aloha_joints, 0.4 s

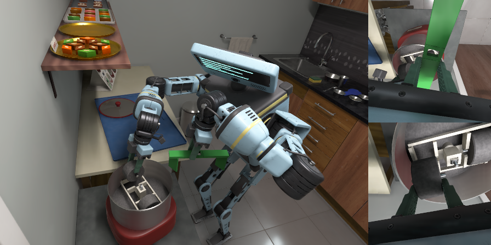R joints 121 6 -89 72 -102 84 -121, 612 20 185, 31 4 -95, -13 99 0, 46. L joints 138 44 -80 112 107 -100 48, 447 177 332, 16 -7 -98, 39 92 0, 31. Torso joints 408. Base. Camera 808 638 870, -46 -68 -58, -86 50 10
[2.404, 0.770, -1.393, 1.961, 1.862, -1.742, 0.840, 0.28, 2.110, 0.105, -1.548, 1.260, -1.780, 1.460, -2.104, 0.41, 0.408, 0.000, 0.000, 0.000]

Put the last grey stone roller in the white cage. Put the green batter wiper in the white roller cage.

[2.404, 0.771, -1.393, 1.962, 1.864, -1.742, 0.842, 0.21, 2.096, 0.112, -1.556, 1.276, -1.792, 1.447, -2.093, 0.30, 0.408, 0.000, 0.000, 0.000]
